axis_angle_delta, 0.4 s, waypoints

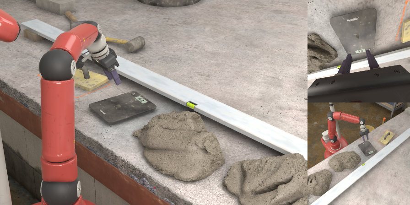R 482 257 697, 40 -5 -91, 12 99 0, 43. Camera -588 -1091 1522, 60 64 -47, 73 -68 1

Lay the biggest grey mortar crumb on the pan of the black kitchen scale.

done
